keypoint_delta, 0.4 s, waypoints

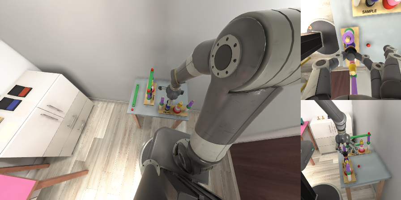R 154 690 373, 0 100 0, 27 0 96, 20, tips 0 -23 175, 30 102 173, 0 20 177, -30 102 174. Camera 871, 0 88 48, 100 0 0

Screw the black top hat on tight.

R500498500503500514497500486t500529486i500497502m500457475r500497502
